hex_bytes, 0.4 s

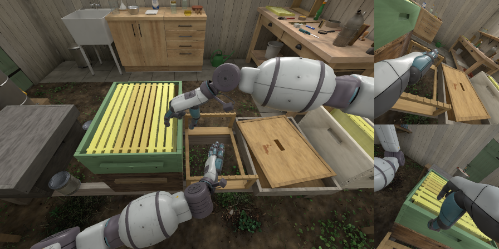R -30 445 390, -19 98 0, -98 -19 -2, 50, tips 21 9 153, 22 105 155, 9 55 93. L 200 629 303, 85 48 23, 30 -8 -95, 35, tips 72 -128 92, 37 -177 120, 6 -190 126. Base. Head 0 49. Camera 1419, 0 75 66, 100 0 0

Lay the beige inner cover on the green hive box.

7FE5C87628057FC81AAD8801879800800796800800800800800800800800800800B56800800800800800800800800800800800800800800
